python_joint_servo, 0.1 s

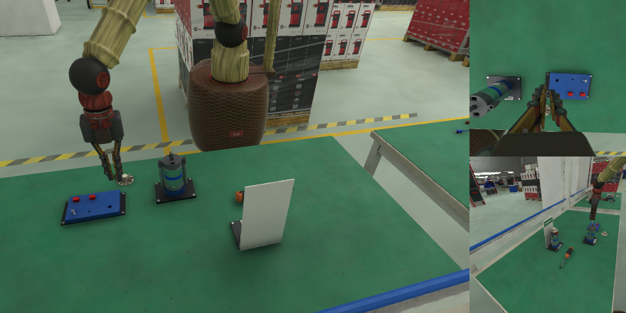R joints 40 32 26 72 0 49 -48, 554 -435 136, 0 -1 -100, 15 -99 1, 7. Torso joints 244. Base. Camera 1233 -266 677, -77 20 -60, 22 98 4
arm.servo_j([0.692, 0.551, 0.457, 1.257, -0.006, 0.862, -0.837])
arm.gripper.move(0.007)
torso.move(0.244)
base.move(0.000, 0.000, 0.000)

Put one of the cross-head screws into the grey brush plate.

arm.servo_j([0.647, 0.428, 0.487, 1.373, -0.003, 0.852, -0.953])
arm.gripper.move(0.000)
